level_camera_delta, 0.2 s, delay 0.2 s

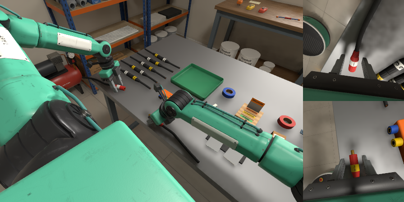R 11 571 432, -37 85 38, 72 0 70, 46. L -173 575 636, 24 97 -9, 35 1 94, 46. Camera 1450, 0 73 68, 100 0 0

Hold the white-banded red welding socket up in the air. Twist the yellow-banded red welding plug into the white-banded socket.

R499500500500500500460 L500500500500500500463
